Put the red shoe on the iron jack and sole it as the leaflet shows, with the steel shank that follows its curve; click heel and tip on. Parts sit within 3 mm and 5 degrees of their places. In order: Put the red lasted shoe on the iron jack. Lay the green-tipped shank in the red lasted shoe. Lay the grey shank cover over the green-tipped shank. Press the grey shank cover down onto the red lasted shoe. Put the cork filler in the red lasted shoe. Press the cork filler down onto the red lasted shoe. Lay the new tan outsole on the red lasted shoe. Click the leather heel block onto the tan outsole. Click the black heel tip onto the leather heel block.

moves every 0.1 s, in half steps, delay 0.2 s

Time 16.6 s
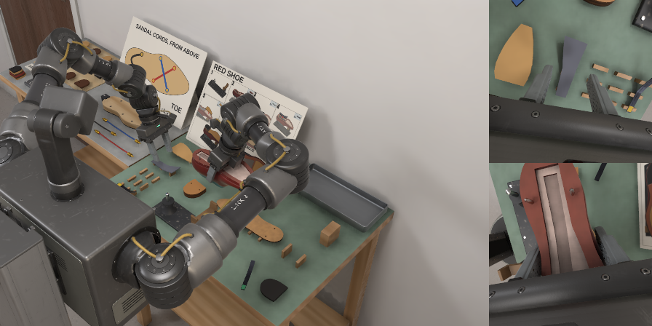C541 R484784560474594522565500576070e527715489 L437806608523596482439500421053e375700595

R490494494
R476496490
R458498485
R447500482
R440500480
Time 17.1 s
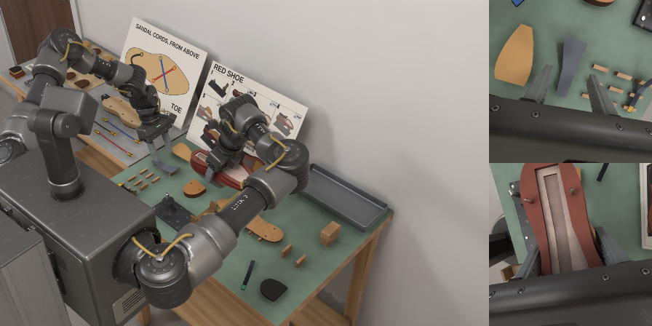C541 R481784559474594522565500576070e527716489 L437806608523596482439500421053e375700595

R440502480
R438502480
R438502480
R438500480
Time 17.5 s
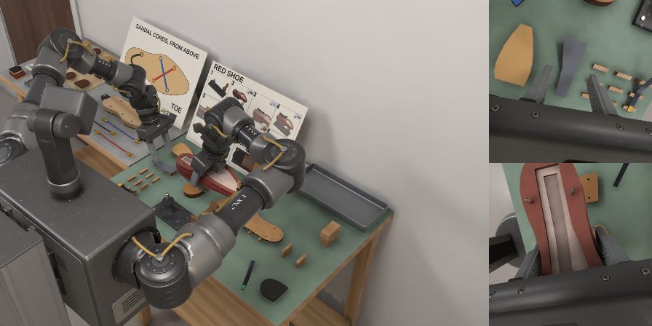C541 R470785556474594522566500576070e524717492 L437806608523596482439500421053e375700595

R440502480
R447504482
R458510485
R476514490
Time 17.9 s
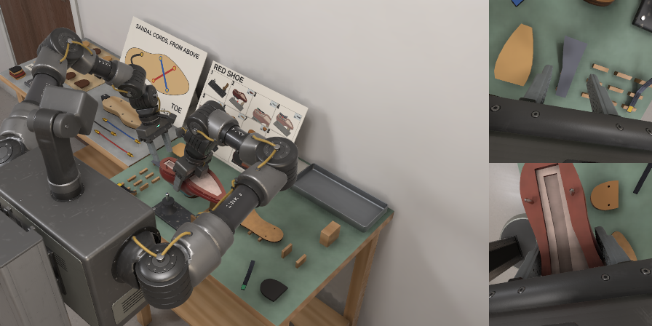C541 R458787552474594522565500576070e519719496 L437806608523596482439500421053e375700595

R492516494
R501514496
R501512498
R499512498
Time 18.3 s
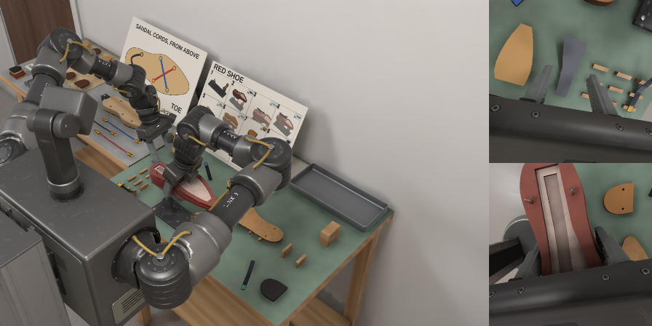C541 R453790551474594522565500576070e518721497 L437806608523596482439500421053e375700595

R499510498
R499508498
R499506498
hold
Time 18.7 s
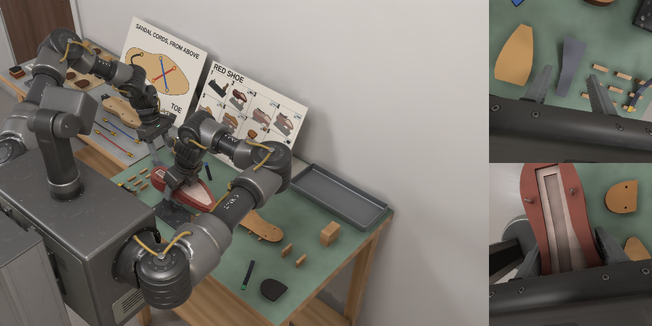C541 R453794551474594522565500576070e518724497 L437806608523596482439500421053e375700595

R499498498
hold
R501496498
hold
hold
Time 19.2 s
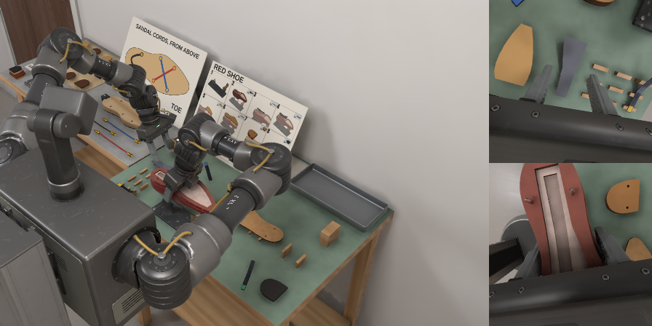C541 R453795551474594522565500576070e518724497 L437806608523596482439500421053e375700595

hold
R499504498
R499512498
R499518498
R500518500
R500516500
